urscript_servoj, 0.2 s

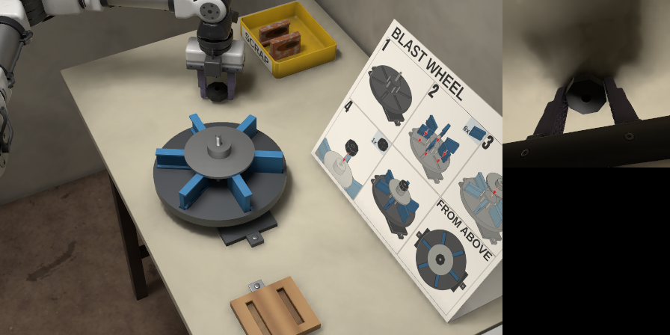R joints -65 95 88 102 85 91 -92, 733 119 16, 0 0 -100, 81 -58 0, 45. Torso joints 576. Base. Camera 240 -932 1036, 32 60 -73, 88 -48 0
servoj([-1.1272, 1.6628, 1.5382, 1.7778, 1.4770, 1.5870, -1.6035])
rq_move(150)
set_torso([0.576])
set_base([0.000, 0.000, 0.0000])

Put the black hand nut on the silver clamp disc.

rq_move(182)
